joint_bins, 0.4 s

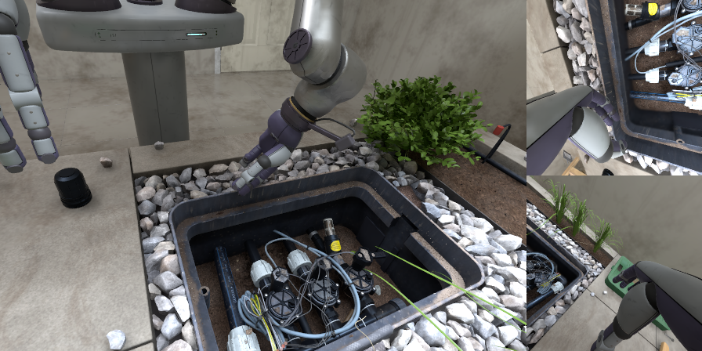R joints 6 35 101 107 -13 -124, 558 -239 816, 0 0 -100, 100 0 0, 106, tips 16 -12 136, 28 115 137, 6 116 138, -18 116 134. L joints -7 76 72 11 47 120, 534 15 619, 10 -84 -53, 57 -39 73, 36, tips 16 -25 136, 25 -77 138, 6 -78 138, -11 -31 88. Camera 875 -184 967, -63 45 -63, 50 86 11

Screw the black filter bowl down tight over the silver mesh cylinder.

128 128 128 128 128 128 255 128 128 128 128 128 128 128 128 128 128 128 128 134 135 117 70 130 124 86 128 128 128 128 128 128 128 128 128 128 128 128
